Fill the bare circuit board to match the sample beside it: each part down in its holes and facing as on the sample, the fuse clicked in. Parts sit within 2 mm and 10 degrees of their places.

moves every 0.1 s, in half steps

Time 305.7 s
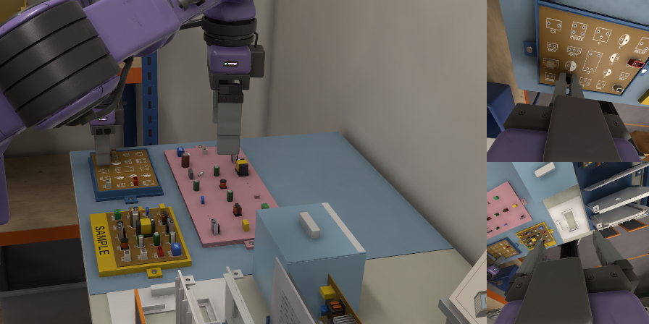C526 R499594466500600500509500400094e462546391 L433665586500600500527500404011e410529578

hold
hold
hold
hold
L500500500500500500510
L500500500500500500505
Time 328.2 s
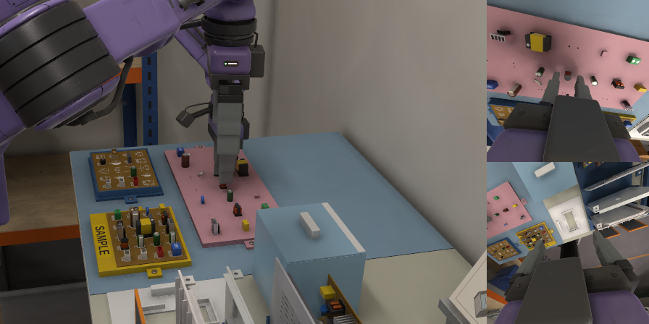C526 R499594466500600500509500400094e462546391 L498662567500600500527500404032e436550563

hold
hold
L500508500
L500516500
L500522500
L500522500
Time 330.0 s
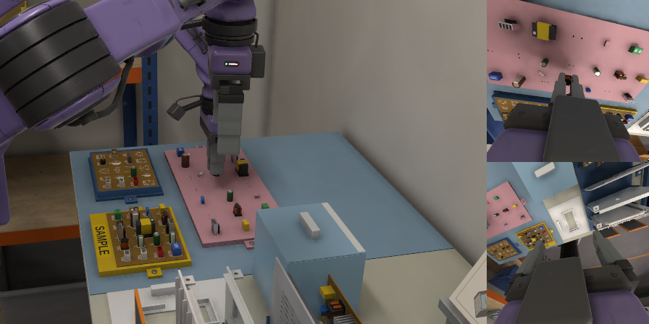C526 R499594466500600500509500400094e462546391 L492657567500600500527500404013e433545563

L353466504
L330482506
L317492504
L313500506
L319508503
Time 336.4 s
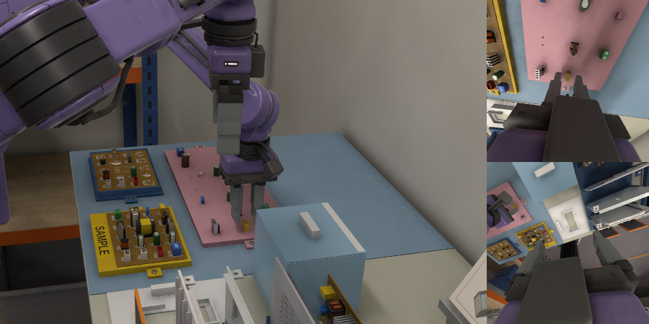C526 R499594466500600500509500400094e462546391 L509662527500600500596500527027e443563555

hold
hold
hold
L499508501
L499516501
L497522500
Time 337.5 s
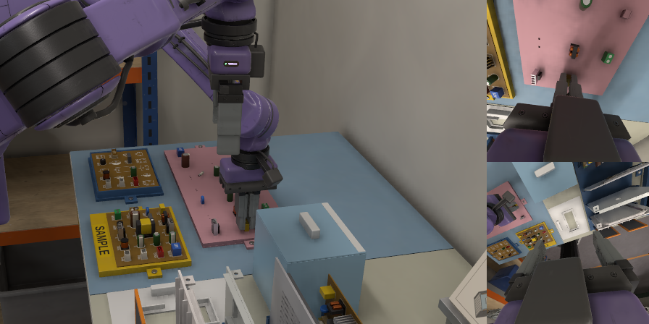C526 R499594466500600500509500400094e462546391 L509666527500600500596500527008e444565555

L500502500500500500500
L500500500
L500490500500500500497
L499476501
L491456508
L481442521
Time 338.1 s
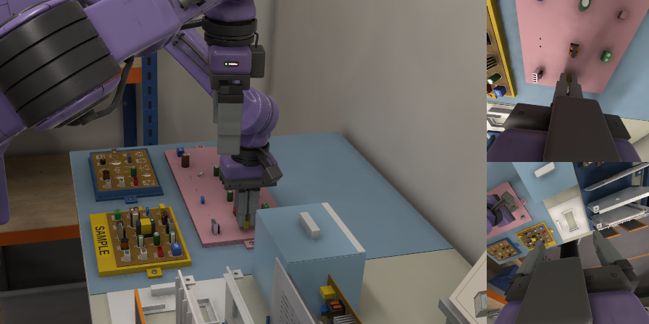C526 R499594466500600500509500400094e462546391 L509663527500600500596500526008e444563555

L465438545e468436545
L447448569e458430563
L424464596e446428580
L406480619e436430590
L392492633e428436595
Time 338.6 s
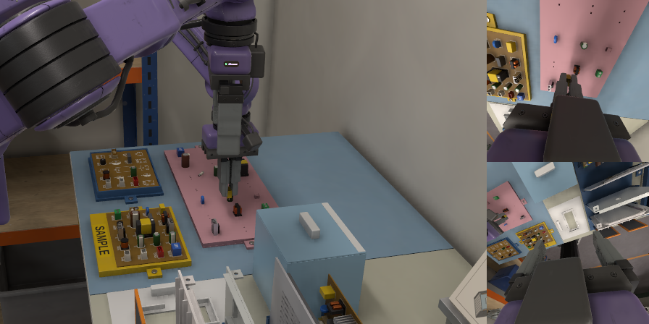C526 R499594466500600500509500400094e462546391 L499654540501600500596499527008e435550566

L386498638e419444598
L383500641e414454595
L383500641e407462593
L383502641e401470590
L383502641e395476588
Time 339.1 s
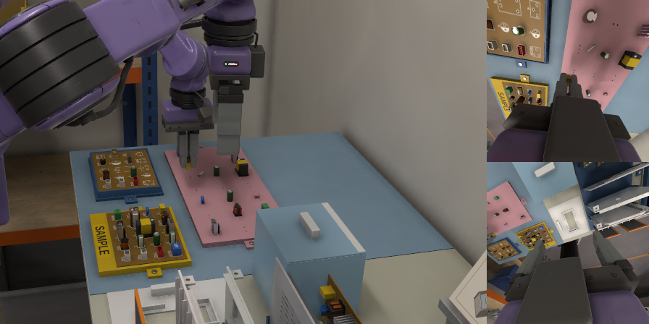C526 R499594466500600500509500400094e462546391 L478654567501600500596499526008e419541584

L383502641e391484583
L386502638e389492578
L395510627e399502568
L408520609
L429534582
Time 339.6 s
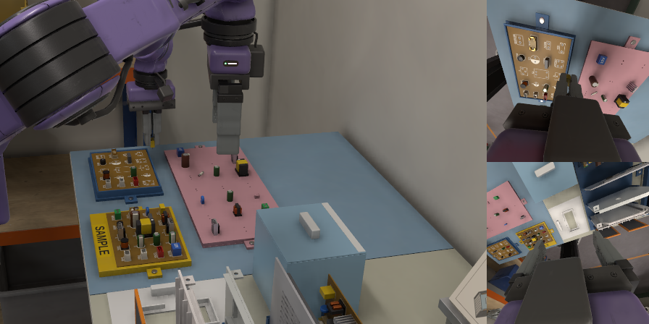C526 R498594466500600500509500400094e462546391 L457655592501600500596499526008e399539599

L451542559
L470542535
L486536520
L494524508
hold
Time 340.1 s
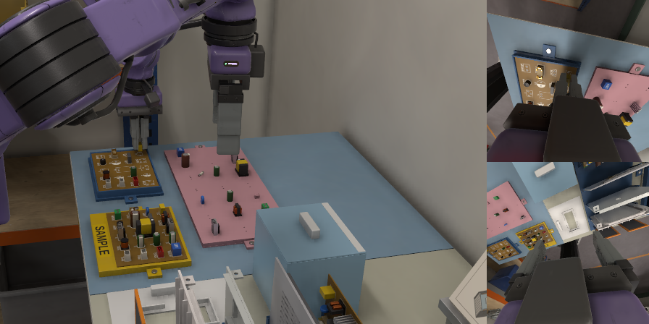C526 R499594466500600500509500400094e462546391 L451662600500600500596500526008e397542602

L500506500500498500500
hold
L499500499
hold
hold
L500500500
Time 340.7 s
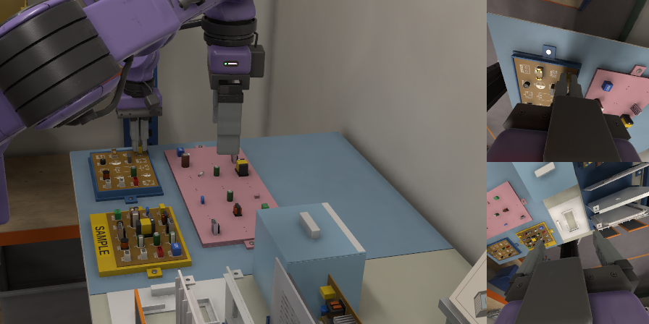C526 R499594466500600500509500400094e462546391 L451662600500600500596500527008e397542602

L500502500
L500504500
L500508500
L500508500
L500508500
L500506500
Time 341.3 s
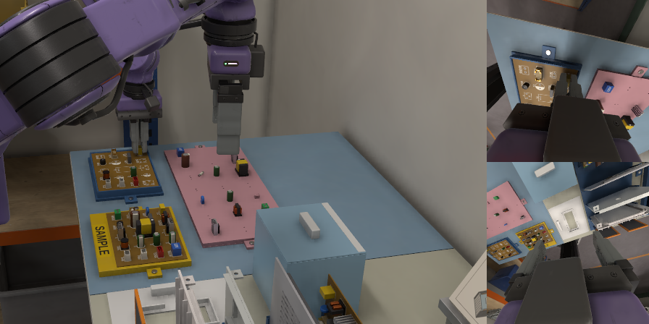C526 R499594466500600500509500400094e462546391 L451664600500600500596500527008e398543602

hold
hold
hold
L500502500500500500504
Le494506506
hold
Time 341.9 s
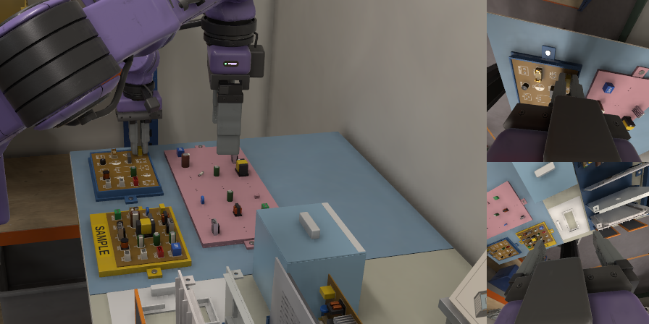C526 R499594466500600500509500400094e462546391 L451664600500600500596500527012e399543602

hold
L500494500
L500488500
L501478499
L503468500
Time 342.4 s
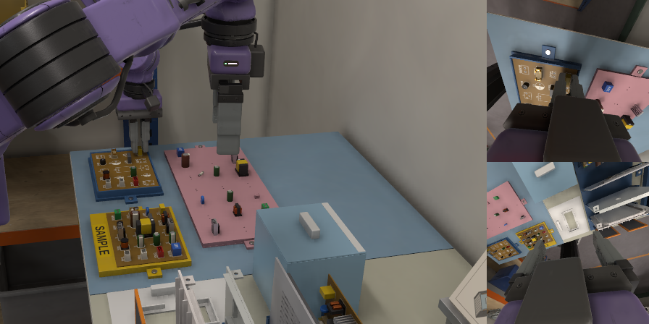C526 R499594466500600500509500400094e462546391 L451663600500600500596500527012e397543603

L516462499
L534464498
L562472498
L592484497e552522494
L622492496500502500518e577536490
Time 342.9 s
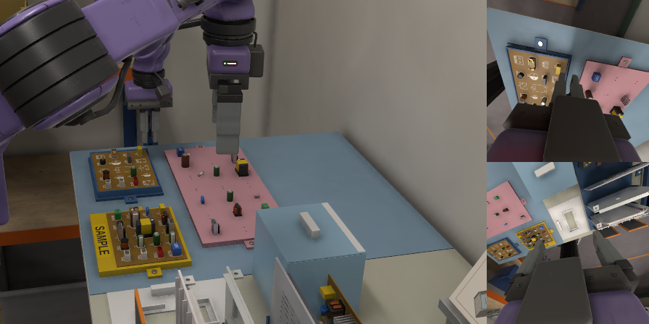C526 R498594466500600500509500400094e462546391 L458657599500600500596500527012e399542601

L649498495e598552483
L664498494e608560473
L670500491499500499500e611570465
L659502491e604574461
L639506491e591574459
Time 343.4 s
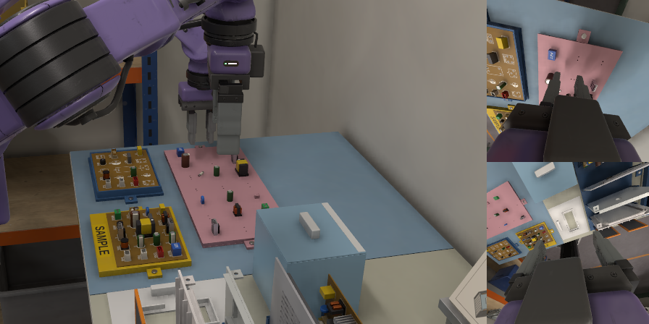C526 R499594466500600500509500400094e462546391 L487656599499600500596501527030e419553596

L610510493e573568463
L579516496
L551518498
L527518499
hold
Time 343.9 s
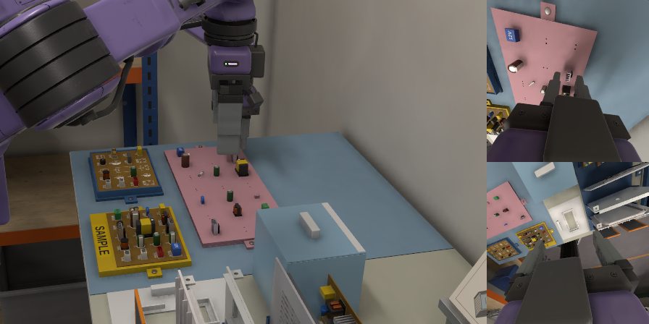C526 R499594466500600500509500400094e462546391 L503659598499600500596501527030e430564591

L504508501
hold
hold
L500500500
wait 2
L500514500
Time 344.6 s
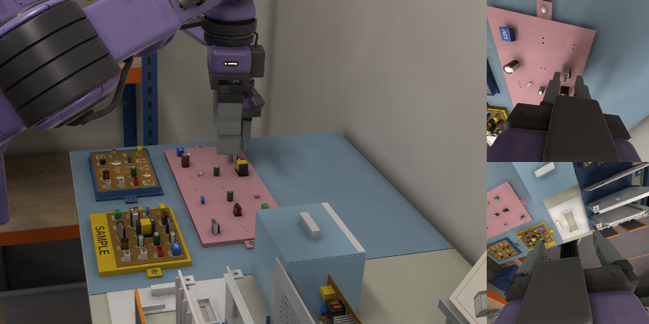C526 R499594466500600500509500400094e462546391 L504660598500600500596500527030e430565591

L499530499
L499538499
L500538500
L500526500
L500516500500500500478
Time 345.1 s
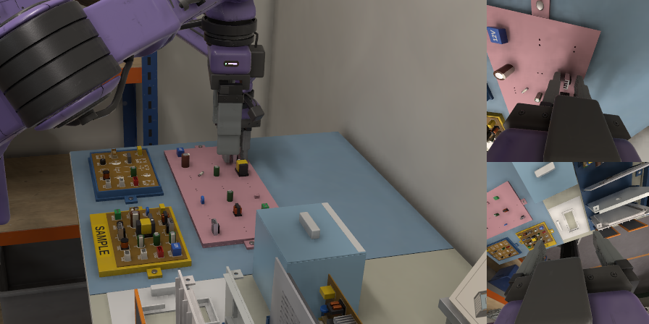C526 R499594466500600500509500400094e462546391 L503666598500600500596500527030e432568590

L500506500
hold
hold
L500498500
L500488500500500500495
L497474500
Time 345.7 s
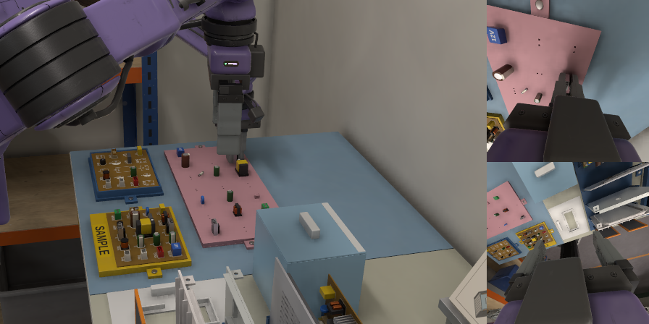C526 R499594466500600500509500400094e462546391 L504666598500600500596500527012e432568590

L486456497
L466442491
L432440479e444420523
L399448470e425406529
L365466458e410404528
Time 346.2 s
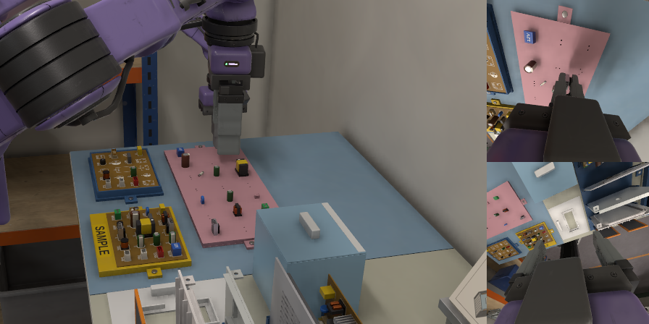C526 R499594466500600500509500400094e462546391 L494656595501600500596499527012e425557593

L342482452e404406521
L328492447e404412513
L324498445e404418504
L323500444e407424496
L323502444e411432486
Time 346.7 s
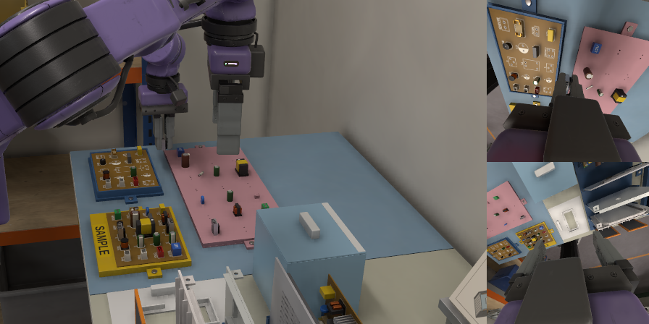C526 R499594466500600500509500400094e462546391 L462655585501600500596499527012e407540595

L331508447e427440479
L345518452e447450474
L377530463e479468473
L411540472e510484473
L448540484e527498479
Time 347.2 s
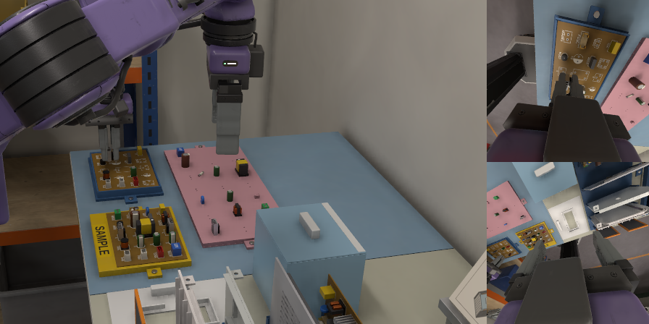C526 R498594466500600500509500400094e462546391 L437659578500600500596500527012e398531591

L475536491e534504486
L489524497e526506492
Le516504496
hold
hold
hold
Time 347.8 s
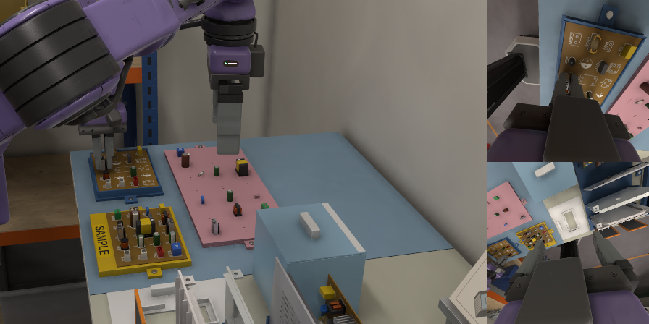C526 R499594466500600500509500400094e462546391 L435663577500600500596500527012e402531589

L500502500
hold
L500506500
L500508500
L500510500
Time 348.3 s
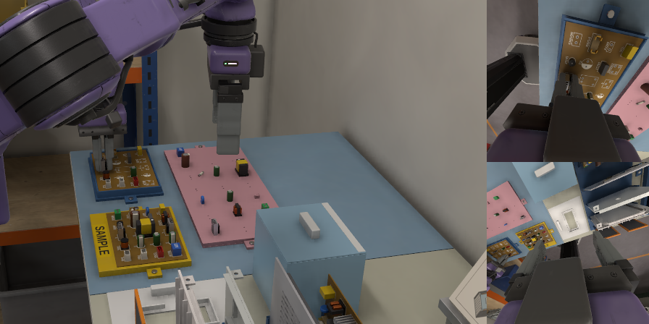C526 R499594466500600500509500400094e462546391 L435664577500600500596500527012e403532588

L501510501
hold
L500504500
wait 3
L500500500
hold
hold
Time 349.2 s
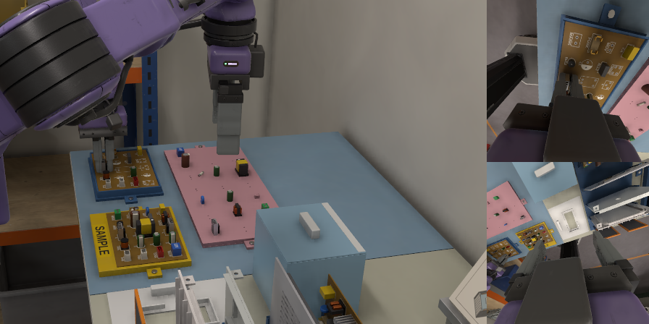C526 R499594466500600500509500400094e462546391 L435665577500600500596500527012e404532588

hold
L500500500500500500510
L500500500500500500504
hold
hold
L500498500
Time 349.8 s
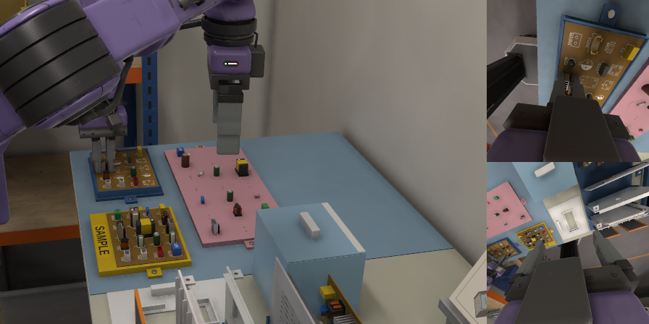C526 R499594466500600500509500400094e462546391 L435665577500600500596500527016e404532588

L500490500
L499480499
L499466499
L503460497
L517460492
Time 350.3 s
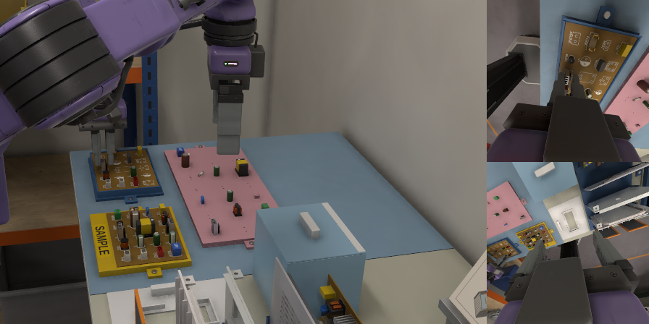C526 R499594466500600500509500400094e462546391 L435660577500600500596500527016e400530589

L541468479
L576480463e531510492
L608490445500500500508e567522483
L635496430e591532473
L651498420e602540465
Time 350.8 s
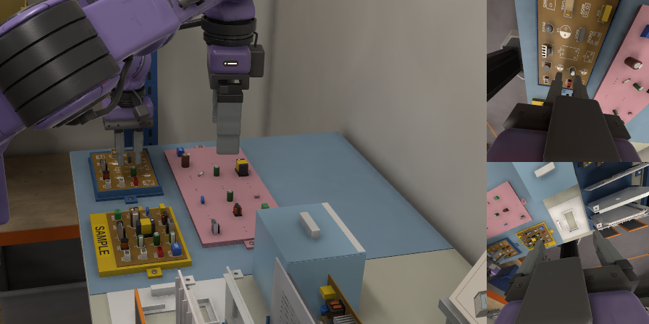C526 R499594466500600500509500400094e462546391 L452657569500600501596500527024e406532587

L660500415e605548459
L661502413e603556453
L654508417e597562451
L637514426e587564452
L607522441e570558460
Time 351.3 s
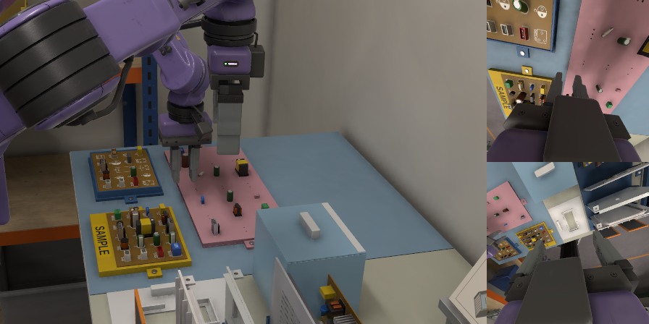C526 R499594466500600500509500400094e462546391 L481658554499600500596501527024e425542578

L574528459
L540528478
L519522490
L507514499
hold
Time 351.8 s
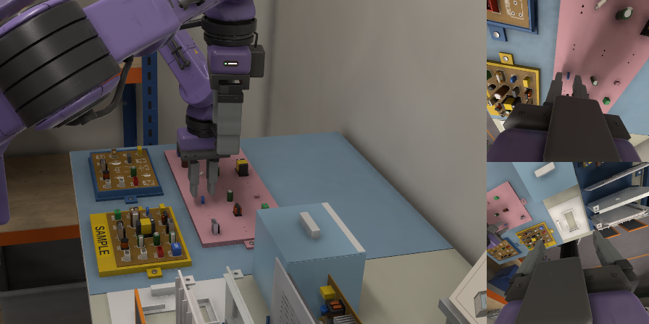C526 R499594466500600500509500400094e462546391 L488662550500600500596500527024e432549574

hold
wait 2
L499510501
L499518501
L500524500
L500522500
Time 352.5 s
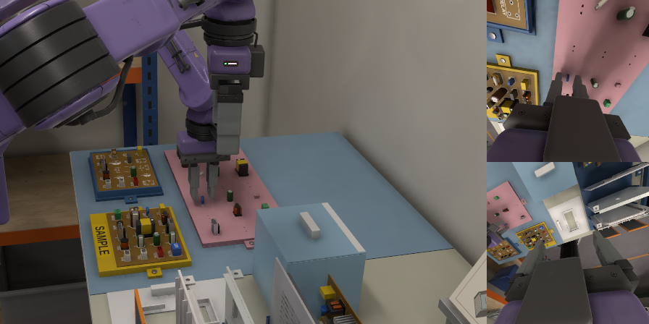C526 R499594466500600500509500400094e462546391 L488664550500600500596500527024e433550574

L500516500
L500508500500500500477
hold
hold
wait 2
L499488499
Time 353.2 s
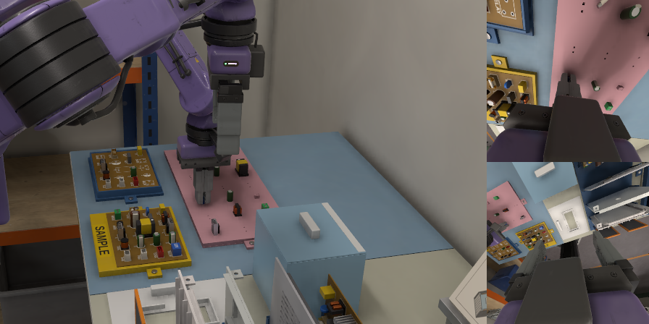C526 R499594466500600500509500400094e462546391 L488666550500600500596500527004e434551573

L497476500
L491456508e477472514
L481442521e464462524
L463440542e449454539
L441448563e434452550
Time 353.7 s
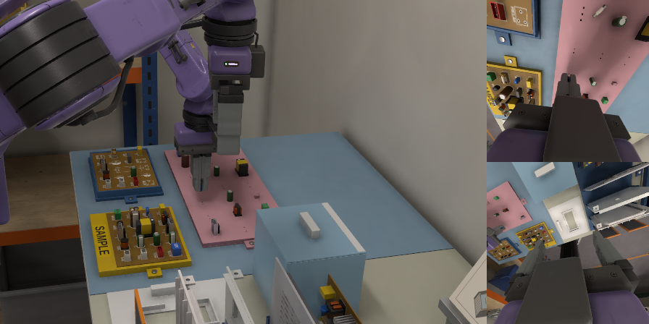C526 R499594466500600500509500400094e462546391 L486659552500600500596500527004e429546576

L417466589e421454562
L398482610e411460572
L385494623e400468578
L378498630e391476578
L376502631e384484576
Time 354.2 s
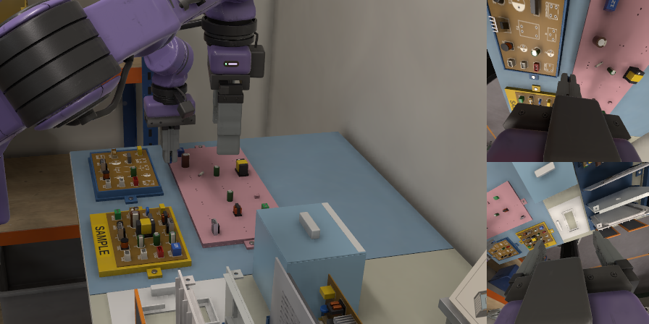C526 R499594466500600500509500400094e462546391 L468654572501600500596499527004e412538589

L379502628e382492570
L388510617e393500559
L402520600e410508548
L425534575e444514535
L448542553e474518525
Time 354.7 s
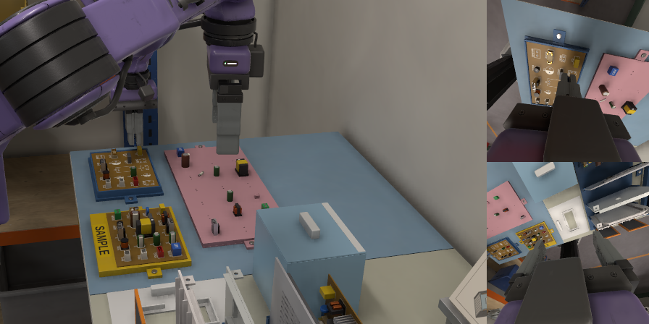C526 R498594466500600500509500400094e462546391 L448656594501600499596499527004e392538601

L470542532e498518516
L486536517e510516510
L493524507
hold
hold
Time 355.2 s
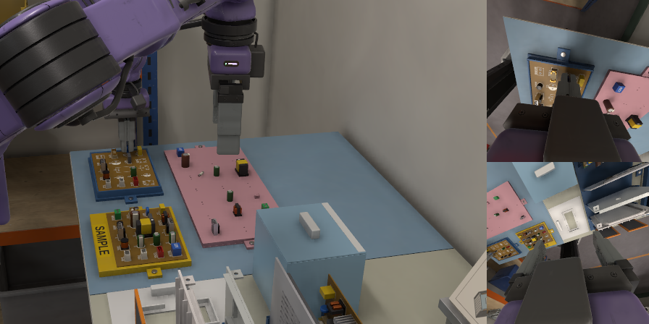C526 R499594466500600500509500400094e462546391 L444662598500600500596500527004e393541603

hold
hold
L500502500
hold
L500506500
L500508500
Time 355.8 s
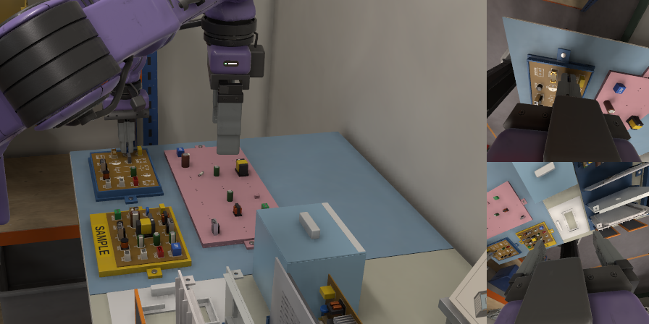C526 R499594466500600500509500400094e462546391 L444663598500600500596500527004e393541603

L500510500
L500508500
L500506500
hold
hold
hold
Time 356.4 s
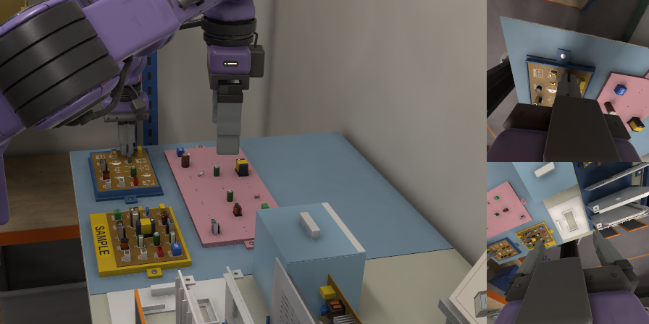C526 R499594466500600500509500400094e462546391 L444664598500600500596500527004e394542603

L500502500500500500510
L500502500500500500505
hold
hold
L500496500
L500488500
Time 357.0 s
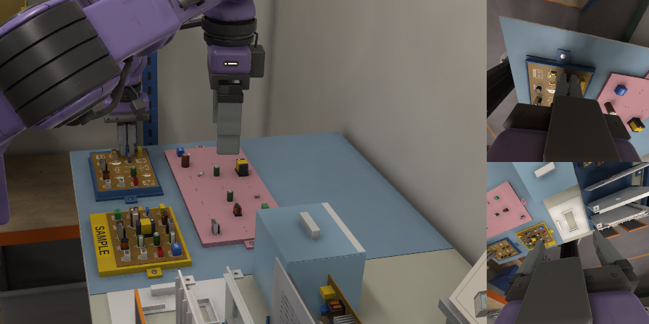C526 R499594466500600500509500400094e462546391 L444664598500600500596500527008e394542603

L500476500
L503466500
L517460503
L538462508e496498501
L569470514e521514505
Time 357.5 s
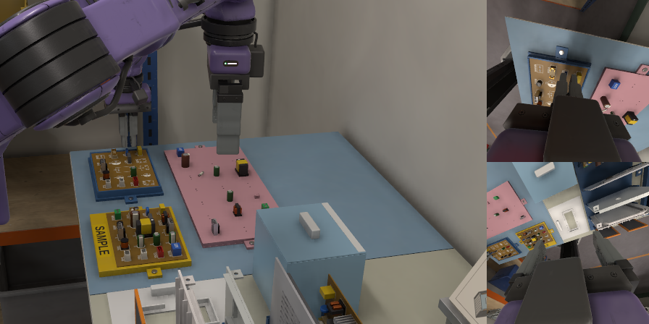C526 R498594466500600500509500400094e462546391 L446659598500600500596500527008e392540602

L600484520e551530506
L620496526500500500525e572540502
L624506524e582548498
L607516521e575548497
L582526515
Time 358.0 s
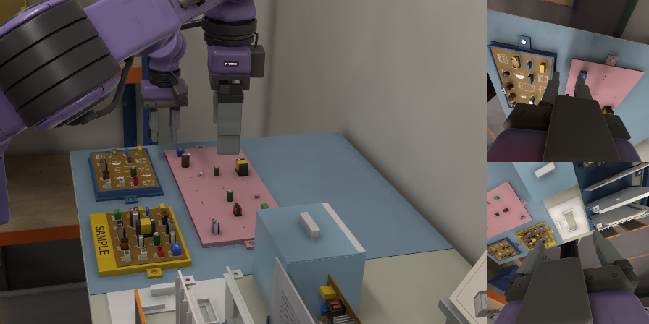C526 R499594466500600500509500400094e462546391 L466658603499600500596501527033e404547603

L554530512
L530528508
L514520503
hold
L500506500
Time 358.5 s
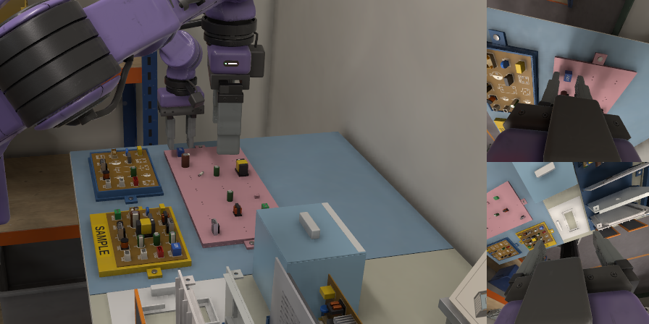C526 R499594466500600500509500400094e462546391 L473662604500600500596500527033e410552602

L500502500
hold
hold
hold
Le514486480
Le530472459
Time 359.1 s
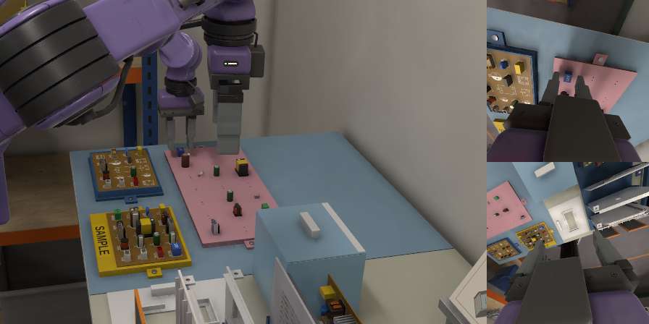C526 R499594466500600500509500400094e462546391 L473663604500600500596500527033e410551602

Le543462438
Le548462429
Le548468426
Le548474426
Le545480426
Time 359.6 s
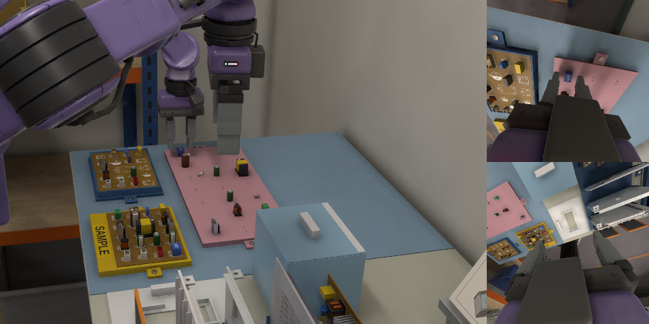C526 R499594466500600500509500400094e462546391 L473663604500600500596500527033e419545589

Le541486433
hold
hold
hold
hold
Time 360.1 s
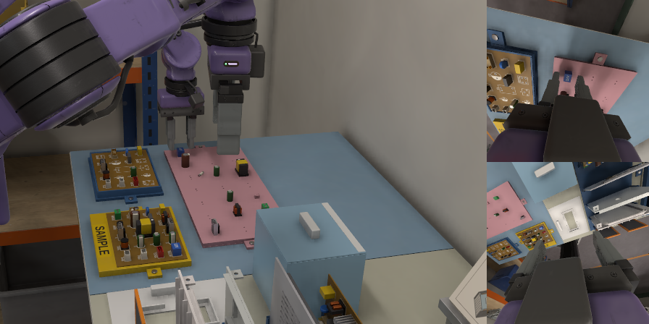C526 R499594466500600500509500400094e462546391 L473662604500600500596500527033e424543581

hold
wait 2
L500508500
L500516500
L500520500
L500520500
